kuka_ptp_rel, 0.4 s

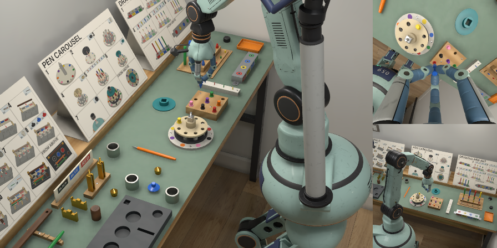R joints 33 6 121 6 45 54, 307 -207 178, 0 -1 -100, -2 -100 1, 7, tips 0 -12 146, 10 5 146, -10 6 146. Torso joints 248. Base. Camera -34 1311 1187, 20 -77 -61, -97 -25 0

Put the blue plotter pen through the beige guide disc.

PTP_REL {A1 -9.46, A2 4.69, A3 1.50, A4 -0.73, A5 -6.85, A6 11.38}
GRIP(0.0)
